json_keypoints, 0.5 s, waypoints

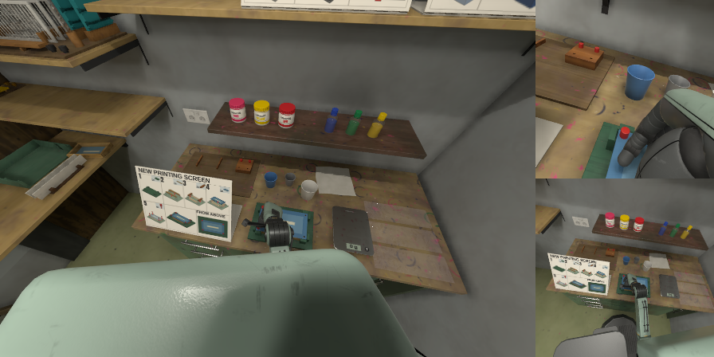R 30 420 82, -35 12 -93, 37 93 -2, 9, tips 22 36 148, 21 78 150, 8 52 89, -13 48 80. Base. Head 86 52. Camera 36 72 811, 4 62 -78, 100 -7 0
{"arm": {"points": [71.8, 406.2, 194.0, 24.7, 406.8, 82.7, 35.6, 434.0, 82.1], "thumb": [21.6, 36.5, 148.4], "index": [20.6, 78.0, 150.2], "middle": [8.4, 51.8, 89.4], "ring": [-13.4, 48.4, 79.6]}, "base": [0.0, 0.0, 0.000], "head": [1.499, 0.900]}

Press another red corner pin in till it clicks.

{"arm": {"points": [72.2, 405.7, 174.6, 24.7, 404.4, 63.2, 37.0, 435.1, 62.5], "thumb": [18.2, 33.0, 149.0], "index": [20.8, 77.9, 150.2], "middle": [8.4, 51.9, 89.6], "ring": [-13.4, 48.1, 79.0]}, "base": [0.0, 0.0, 0.001], "head": [1.497, 0.900]}
